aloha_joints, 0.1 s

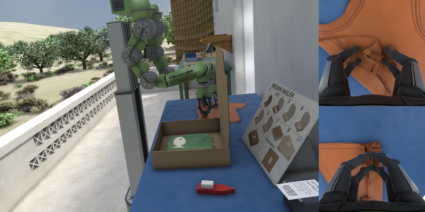R joints 3 -35 52 86 134 129 -49, 371 -213 57, 0 0 -100, -100 0 0, 0, tips 18 -9 147, 18 5 148, -18 5 147, -18 -4 147. L joints -21 -7 22 87 46 -130 -144, 416 72 21, -2 2 -100, 85 -52 -3, 56, tips 18 36 147, 18 -36 147, -18 -36 147, -18 36 147. Torso joints 778. Base. Camera 337 -1742 544, -14 95 -26, 99 12 -12
[-0.363, -0.120, 0.385, 1.511, 0.810, -2.264, -2.510, 0.44, 0.018, 0.036, 0.147, 0.018, -0.036, 0.147, -0.018, -0.036, 0.147, -0.018, 0.036, 0.147, 0.047, -0.619, 0.905, 1.506, 2.332, 2.245, -0.854, 0.00, 0.018, -0.009, 0.147, 0.018, 0.005, 0.148, -0.018, 0.005, 0.147, -0.018, -0.004, 0.147, 0.778, 0.000, 0.000, 0.000]

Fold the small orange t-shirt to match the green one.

[-0.357, -0.138, 0.420, 1.527, 0.847, -2.306, -2.461, 0.28, 0.018, 0.024, 0.147, 0.018, -0.024, 0.147, -0.018, -0.024, 0.147, -0.018, 0.024, 0.147, 0.047, -0.619, 0.905, 1.506, 2.331, 2.245, -0.854, 0.00, 0.018, 0.021, 0.129, 0.018, -0.038, 0.115, -0.018, -0.034, 0.117, -0.018, 0.035, 0.117, 0.778, 0.000, 0.000, 0.000]
